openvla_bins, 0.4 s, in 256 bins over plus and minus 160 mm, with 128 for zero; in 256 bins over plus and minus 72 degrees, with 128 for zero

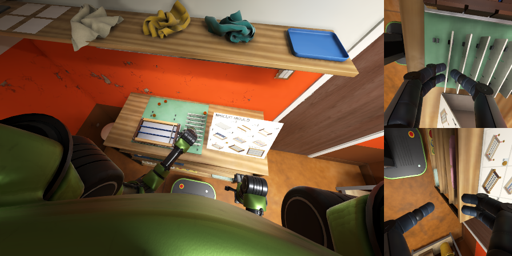R 247 317 717, 7 10 99, 17 -98 8, 45, tips 0 -32 130, 12 31 130, -12 30 130. L -9 92 918, -1 46 89, 15 -88 46, 7, tips 0 13 146, 12 -12 146, -12 -12 146. Base. Camera 1754, 0 -46 -89

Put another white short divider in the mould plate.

128 128 128 128 128 128 91 128 128 128 128 128 128 128 128 128 128 128 128 128 128 128 15 128 128 128 128 128 128 128 128 128 128 128 128
